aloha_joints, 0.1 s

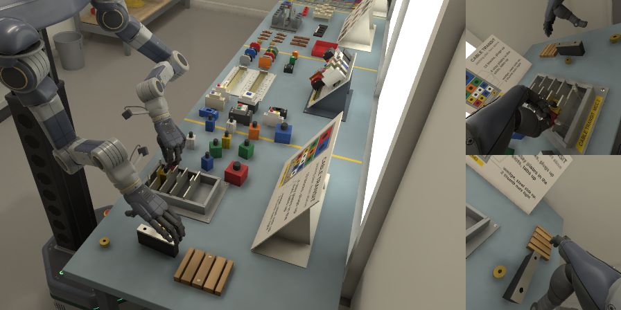R joints -15 16 38 106 -2 -83 -22, 480 -314 97, -1 -9 -100, 100 -10 0, 96, tips 15 -36 106, 21 130 107, 4 130 108, -12 131 105, -31 124 85. L joints 35 41 -100 111 13 -71 48, 385 -27 76, 3 -4 -100, -85 52 -4, 8, tips 15 -35 125, 24 -57 126, 6 -58 125, -10 -43 56, -22 -41 51. Torso joints 638. Base. Camera 877 -953 960, -22 74 -63, 95 32 5
[0.612, 0.717, -1.746, 1.940, 0.232, -1.239, 0.832, 0.08, 0.015, -0.035, 0.125, 0.024, -0.057, 0.126, 0.006, -0.058, 0.125, -0.010, -0.043, 0.056, -0.022, -0.041, 0.051, -0.269, 0.279, 0.670, 1.857, -0.036, -1.440, -0.379, 1.00, 0.015, -0.036, 0.106, 0.021, 0.130, 0.107, 0.004, 0.130, 0.108, -0.012, 0.131, 0.105, -0.031, 0.124, 0.085, 0.638, 0.000, 0.000, 0.000]

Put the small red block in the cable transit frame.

[0.598, 0.733, -1.713, 1.966, 0.261, -1.272, 0.822, 0.14, 0.015, -0.032, 0.125, 0.024, -0.061, 0.126, 0.006, -0.062, 0.125, -0.010, -0.043, 0.056, -0.021, -0.041, 0.051, -0.269, 0.279, 0.670, 1.858, -0.036, -1.441, -0.378, 1.00, 0.015, -0.036, 0.107, 0.021, 0.129, 0.107, 0.004, 0.130, 0.108, -0.012, 0.131, 0.105, -0.031, 0.124, 0.084, 0.638, 0.000, 0.000, 0.000]
